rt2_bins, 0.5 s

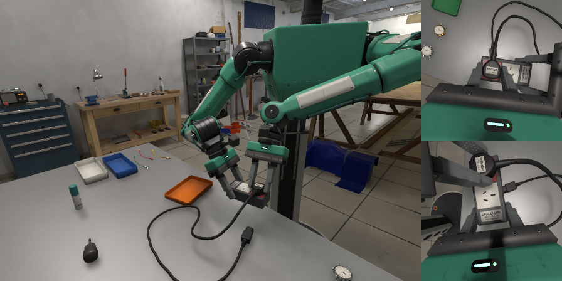R 416 -330 108, 30 42 -86, 80 -59 -1, 55. L 456 -271 145, 41 -28 -87, -60 -80 -2, 38. Camera 988 -386 481, -94 -3 -34, -1 100 -5

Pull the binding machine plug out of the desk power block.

0 128 128 128 128 128 128 151 128 127 132 133 125 128 255
